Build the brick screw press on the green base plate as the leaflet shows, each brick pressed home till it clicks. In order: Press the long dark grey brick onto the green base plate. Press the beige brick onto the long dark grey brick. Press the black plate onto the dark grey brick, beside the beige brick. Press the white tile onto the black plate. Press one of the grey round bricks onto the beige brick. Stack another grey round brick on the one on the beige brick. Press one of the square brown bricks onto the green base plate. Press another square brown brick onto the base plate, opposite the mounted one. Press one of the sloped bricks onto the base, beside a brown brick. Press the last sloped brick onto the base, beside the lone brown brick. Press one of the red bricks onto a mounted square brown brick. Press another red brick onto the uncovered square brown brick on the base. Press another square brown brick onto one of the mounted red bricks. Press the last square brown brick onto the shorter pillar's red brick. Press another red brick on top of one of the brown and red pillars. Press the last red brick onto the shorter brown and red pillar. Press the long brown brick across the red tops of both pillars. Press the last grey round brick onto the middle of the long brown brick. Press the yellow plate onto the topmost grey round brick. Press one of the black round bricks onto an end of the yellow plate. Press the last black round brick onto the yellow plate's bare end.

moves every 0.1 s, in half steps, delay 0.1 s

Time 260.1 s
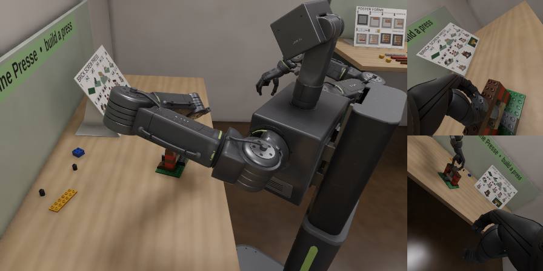C534 R577634540500600500400500501040t513513605i520565605m505565605r491534555l482533550e659603499 L483654472502600500572499430025t513481604i520443605m505443605r491464547l482465543e460584394

Lt500501500i500498500m500498500
Lt500502500i500498500m500498500
L500492497t500505500i500494500m500494500r500500501l500500501
L497480497i500494500m500494500r500500503l500501503
L489460491501498499500t500502500r500499504l500502505e500472479
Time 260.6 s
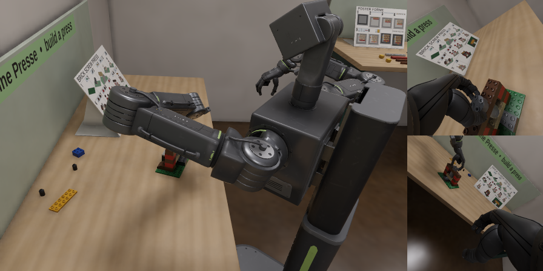C534 R577634540500600500400500501040t513513605i520565605m505565605r491534555l482533550e659603498 L483654471502600500572498430033t512485604i520439605m505439605r492465547l482465543e460584394

L476442479504494499500r500501505l500501503
L450432462506490498500r500501503
L425430443509488495500r500500502l501500501
L406438431509486492500r500500502
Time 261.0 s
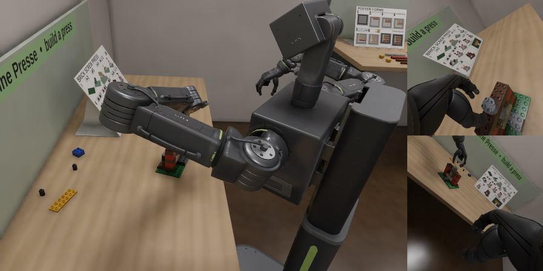C534 R577634540500600500400500501040t513513605i520565605m505565605r491534555l482533550e659603498 L479646469503600502573499432039t512487604i520435605m505435605r492466553l481467547e460579388

L398444425510484494500l500500501e496494375
L393456422509482495500r500500502l500500501e503500380
L391464420509482495500l500500501e508508386
L390476419509484495500r500500501l500500501e512518390
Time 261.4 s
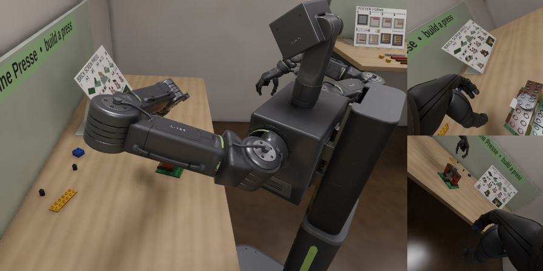C534 R577634540500600500400500501040t513513605i520565605m505565605r491534555l482533550e659603498 L463637458506599508579500439039t512487604i520435605m505435605r492466555l482467548e459578368

L391490420509484495500l500500501
L409508431509486498500
L429522448509488498500
L458522468l501500501
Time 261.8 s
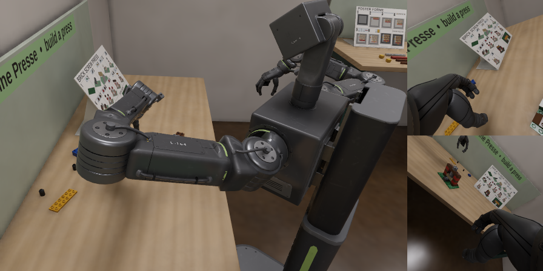C534 R577634540500600500400500501040t513513605i520565605m505565605r491534555l482533550e659603498 L446634446509599514584500446039t512487604i520435605m505435605r492466556l482467549e461582351

hold
hold
hold
hold
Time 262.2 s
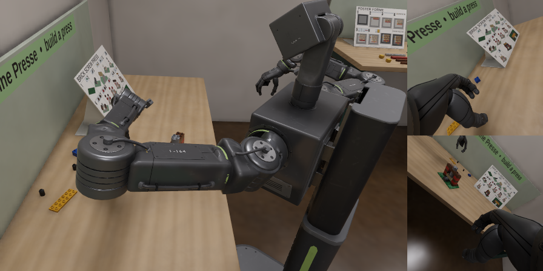C534 R577634540500600500400500501040t513513605i520565605m505565605r491534555l482533550e659603498 L440637442509598516586501449039t512487604i520435605m505435605r492466556l482467550e461585347

Lt500501500i499499500
Lt500506501i498493502m500509496
Lt500514501i496484501m499521484
Lt500519499i495481498m500526468
Lt501517498i495485497m501517465
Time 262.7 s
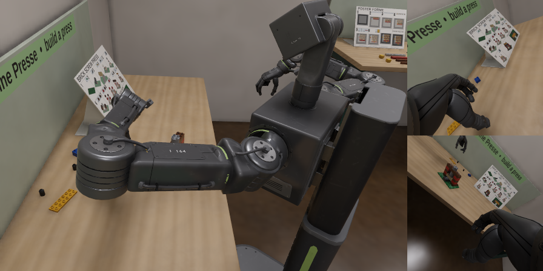C534 R577634540500600500400500501040t513513605i520565605m505565605r491534555l482533550e659603498 L440637442509598516586501449047t512497606i517422607m504452593r492466556l482467550e461585347

hold
Lt500505499i498497499m500502492
Lm500500497
Lm500500498
L493496493500498500500t500495501i500509499
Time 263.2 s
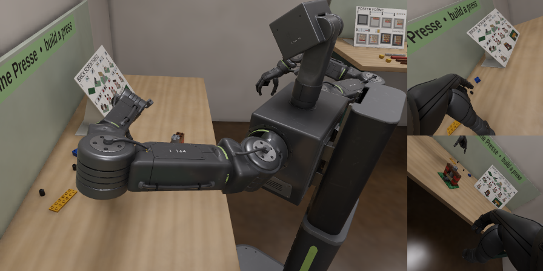C534 R577634540500600500400500501040t513513605i520565605m505565605r491534555l482533550e659603498 L440637442509598516586501449061t513511603i513411604m505464564r492466556l482467550e461585347

L478490482501496499500t500491500i500515492
L457496466504494499500t500489495i500516487
L434514449506490498500t500487489i500510489
L419540439507488496500t500489488i500503495
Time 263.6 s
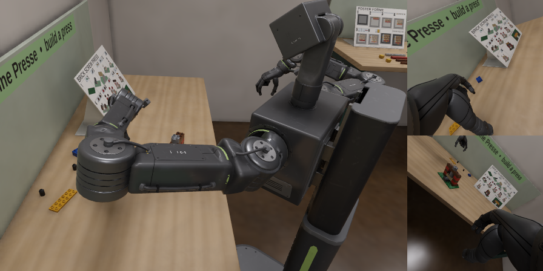C534 R577634540500600500400500501040t513513605i520565605m505565605r491534555l482533550e659603498 L437636440509598517587501450043t513501603i513428597m505463563r492466556l482467550e462585345

L410558432509488498500t500494496i500501499e512532462
L410572432509486498500t500494500i501508498m500500498r500500498l500500499e510530469
L412578434509486498500t500498497i500501500m500500499r500501500l500501500
L416584436509486498500t500497498i500503500r500500499l500500499
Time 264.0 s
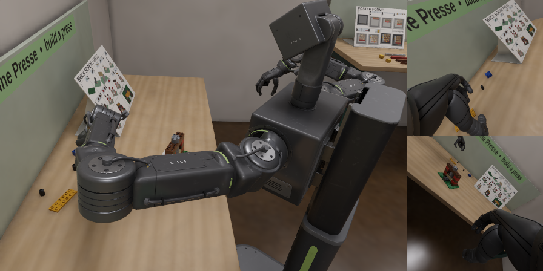C534 R577634540500600500400500501040t513513605i520565605m505565605r491534555l482533550e659603498 L423644430510597522590501456029t513490594i513433591m505463562r492466555l482467550e464590339

L419586439510486499500t500503499i500497501m500500501r500500501l500500501
L423588440510486499500t500502500i500499500
L424590442510486499500t500500498i500498500
L435584448507486499500t500499498
